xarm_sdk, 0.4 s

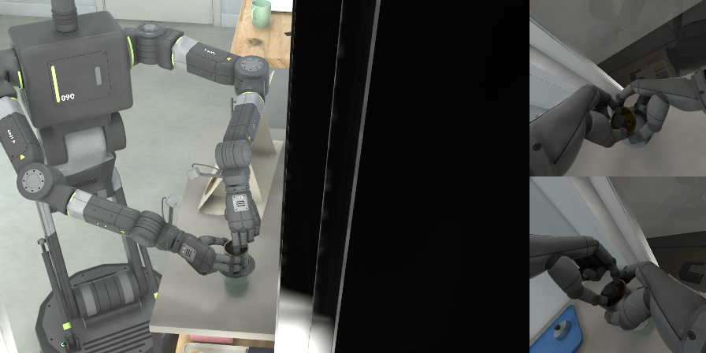R 621 203 131, 6 94 -34, 100 -7 0, 52, tips 15 14 124, 24 81 125, 7 82 125, -10 43 56, -22 42 51. L 621 203 156, -2 1 -100, -97 24 2, 15, tips 12 -26 125, 18 -68 125, 6 -44 71, -9 -40 64, -21 -40 57. Base. Camera 1769 -350 1311, -70 38 -60, 46 89 3
right.set_servo_cartesian([620.5, 202.5, 130.6, 179.6, -70.0, 86.5])
right.set_gripper_position(461)
right.move_thumb(15.3, 14.1, 124.1)
right.move_index(24.1, 80.6, 125.2)
right.move_middle(7.1, 81.7, 125.4)
right.move_ring(-10.0, 42.9, 55.7)
right.move_little(-22.0, 42.0, 50.7)
left.set_servo_cartesian([621.3, 202.6, 156.3, 178.8, 0.1, -103.8])
left.set_gripper_position(129)
left.move_thumb(11.9, -26.4, 124.8)
left.move_index(18.0, -67.7, 125.1)
left.move_middle(6.4, -44.3, 71.0)
left.move_ring(-9.3, -40.1, 63.7)
left.move_little(-21.5, -39.8, 57.3)
base.move(0.0, 0.0, 0.0)

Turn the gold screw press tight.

right.set_servo_cartesian([620.6, 202.5, 130.8, 179.5, -70.0, 86.6])
right.set_gripper_position(329)
right.move_thumb(17.4, 45.1, 116.6)
right.move_index(22.1, 62.0, 122.1)
right.move_middle(5.7, 65.1, 121.4)
right.move_ring(-10.3, 42.3, 55.8)
right.move_little(-21.4, 41.5, 51.0)
left.set_servo_cartesian([621.4, 202.6, 156.0, 178.8, 0.1, -103.8])
left.set_gripper_position(0)
left.move_thumb(13.8, -45.0, 119.4)
left.move_index(18.1, -47.5, 119.8)
left.move_middle(6.4, -43.9, 70.6)
left.move_ring(-9.3, -40.1, 63.9)
left.move_little(-21.3, -39.8, 57.3)
